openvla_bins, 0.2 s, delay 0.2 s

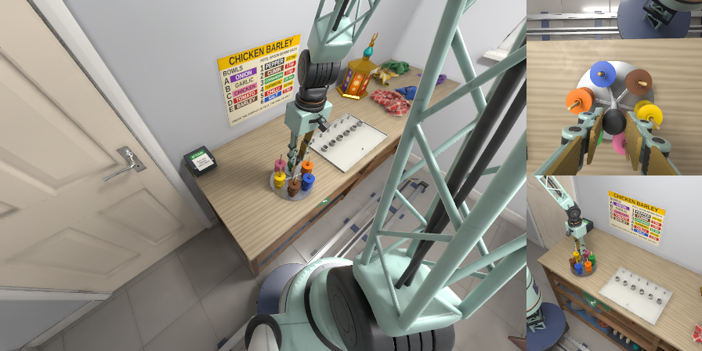R 140 -77 723, 0 58 81, -87 40 -28, 33. Base. Camera 735, 0 -58 -81

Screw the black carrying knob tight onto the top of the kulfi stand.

128 128 128 128 128 128 37 128 128 128
